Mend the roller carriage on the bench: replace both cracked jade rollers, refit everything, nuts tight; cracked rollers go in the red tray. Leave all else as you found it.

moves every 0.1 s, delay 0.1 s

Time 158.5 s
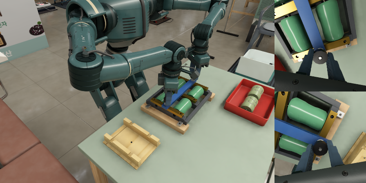C539 R532623394501600500499500400030e469562355 L567625438500600500466500594029e603560503

R499500500500500500500
R499500500500501500500 L500500500500499500500
R498500500500504500500 L500500501500502500500
R497500500500506500500 L501500501501504501500
hold
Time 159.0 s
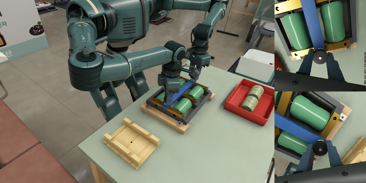C539 R532623394501600500503500400029e469562355 L567625438500600500462500593029e603560503

R497500500500504501500
hold
hold
L501500501500513500500
L500500501500522499500
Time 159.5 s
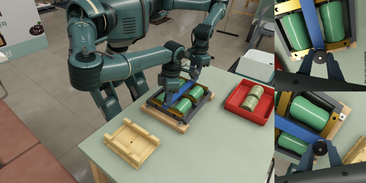C539 R532623394501600500501500400029e469562355 L567625438499600500465500594029e603560504

L500500501500517499500
hold
hold
R497499500500503501540 L500499501501504500540
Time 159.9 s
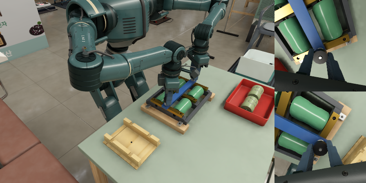C539 R532623394501600500501500400029e468562355 L568625438499600500480500598029e603560504

R497499500500503501540 L500499501501504500540
R498499500500502501540 L500499500500503500540
R500499500500501500540 L500499500500502500540
R501499500500501500540 L500498500500501500540
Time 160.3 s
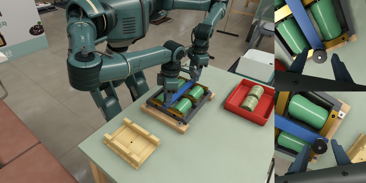C539 R531623394500600499499499400053e468562355 L567625438499600501483499599056e603560504

R500496500500501500540 L500496500500500499540
R500488500500500500540 L500488500500500500540
R499480500500500500534e499496500 L499479501e500487502
R493476500e494486498 L498476508500500500500e501484508
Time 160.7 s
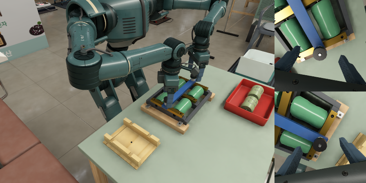C539 R531619394501600499498499400089e468561354 L567621438499600501484499599092e603559504

R484476500 L497476515
R474473500 L496474525
R468470501 L495471532
R466472501 L494472534
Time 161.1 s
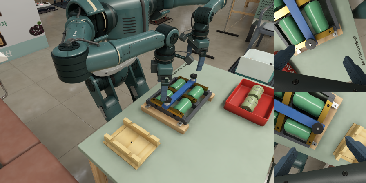C539 R523608394501600499498499400110e462555353 L566609446499600500484500599110e604553510

R469475500 L495475531
R477481500 L496481523
R485487500 L497487515
R491492500 L499492509
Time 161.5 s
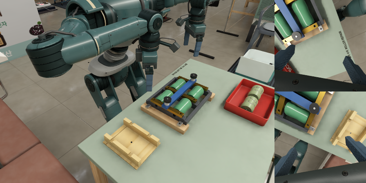C539 R511598395501600499498499400110e450550353 L564599458500600500484500599110e603548522

R495495500 L500496505
R498498500500500501500 L500498502
hold
hold
